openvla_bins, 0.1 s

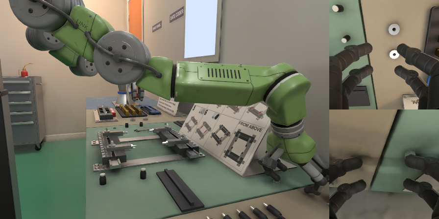R 313 170 525, 35 84 41, -59 -14 80, 53, tips 18 -35 134, 18 34 134, -18 35 135, -18 -34 134. L -143 -61 1149, -1 99 17, -25 -17 95, 33, tips 18 25 147, 18 -24 147, -18 -24 146, -18 25 147. Base. Camera 273, 1 -98 -18

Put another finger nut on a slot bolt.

122 128 126 127 123 129 112 128 128 128 128 128 128 128 128 128 128 128 128 128 128 128 128 128 128 69 128 128 128 128 128 128 128 128 128 128 128 128 128 128 128
